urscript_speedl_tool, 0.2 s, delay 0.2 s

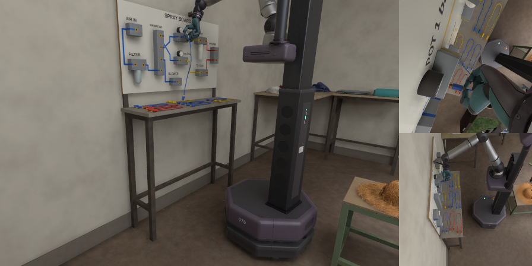R -96 -197 1593, -69 54 -49, 47 84 27, 0, tips 17 36 107, 19 53 108, 6 45 63, -10 43 57, -22 42 51. Base. Camera 996, 0 25 97, 100 -2 0

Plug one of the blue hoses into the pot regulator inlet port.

speedl(in_tool([0.000, 0.000, 0.000, 0.00, 0.00, 0.00]), a=5)
rq_move(255)
set_thumb([0.001, 0.009, -0.003])
set_index([0.005, -0.005, -0.004])
set_middle([0.000, 0.000, 0.000])
set_ring([0.000, 0.000, -0.005])
set_little([0.000, 0.000, 0.000])
set_base([0.000, 0.000, 0.00])
